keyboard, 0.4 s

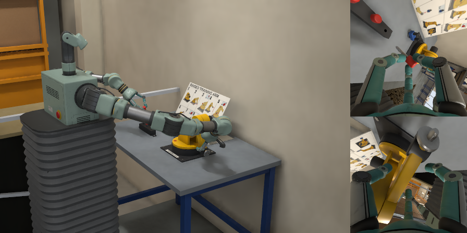R 133 916 2201, -43 59 68, -84 0 -54, 80, tips 0 -48 147, 42 24 147, -42 24 147. L -187 877 2597, 72 67 -18, 67 -62 40, 19, tips 0 19 146, 13 -8 145, -16 -9 146. Base. Camera 1059, 0 34 94, 100 -1 0

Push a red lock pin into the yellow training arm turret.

L> d15 f21 w13 k9 q15 l1 x15
